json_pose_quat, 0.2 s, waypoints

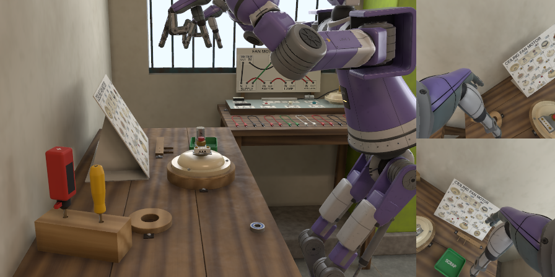R 481 -215 384, 0 0 -100, 100 0 0, 96, tips 15 -12 123, 24 105 124, 6 106 125, -10 40 69. L 553 201 422, 0 0 -100, -100 0 0, 72, tips 15 12 123, 16 -105 124, 6 -43 75, -10 -41 66. Base. Camera 575 1310 509, -7 -95 -29, -100 7 1
{"right": {"position": [0.481, -0.215, 0.384], "rotation": [0.000, -0.707, -0.707, -0.001], "gripper": 0.096, "thumb": [0.015, -0.012, 0.123], "index": [0.024, 0.105, 0.124], "middle": [0.006, 0.106, 0.125], "ring": [-0.010, 0.040, 0.069]}, "left": {"position": [0.553, 0.201, 0.422], "rotation": [0.000, 0.707, -0.707, 0.001], "gripper": 0.072, "thumb": [0.015, 0.012, 0.123], "index": [0.016, -0.105, 0.124], "middle": [0.006, -0.043, 0.075], "ring": [-0.010, -0.041, 0.066]}, "base": [0.000, 0.000, 0.000]}

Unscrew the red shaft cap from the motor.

{"right": {"position": [0.481, -0.213, 0.381], "rotation": [0.006, -0.707, -0.707, -0.006], "thumb": [0.015, -0.010, 0.124], "index": [0.024, 0.101, 0.125], "middle": [0.006, 0.103, 0.125], "ring": [-0.010, 0.041, 0.066]}, "left": {"position": [0.552, 0.199, 0.419], "rotation": [0.000, 0.705, -0.709, 0.001], "gripper": 0.071, "thumb": [0.015, 0.010, 0.124], "index": [0.016, -0.103, 0.124]}}
